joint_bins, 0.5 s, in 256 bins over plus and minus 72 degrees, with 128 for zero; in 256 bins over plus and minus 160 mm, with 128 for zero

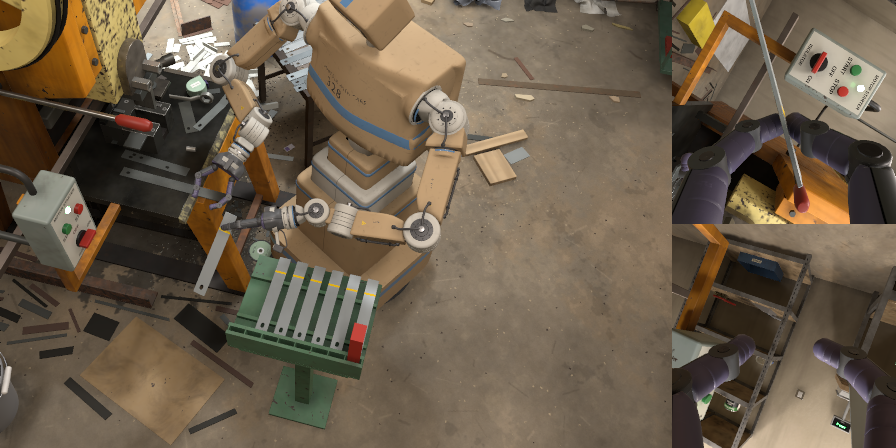R joints 48 28 -84 108 46 -63 -75, 535 -119 103, 90 12 -42, -28 90 -33, 41, tips 0 -29 146, 0 29 147. L joints 67 33 -82 99 5 -27 -81, 583 53 199, 77 -62 -18, 45 31 84, 0, tips 0 7 145, 0 -5 146. Torso joints 321. Base. Camera 1111 885 1655, -42 -37 -83, -71 70 5

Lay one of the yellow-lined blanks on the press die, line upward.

128 128 128 128 128 128 128 84 128 128 128 128 128 128 145 117 145 111 78 127 184 0 128 128 128 128 128 128 128 128 128 128
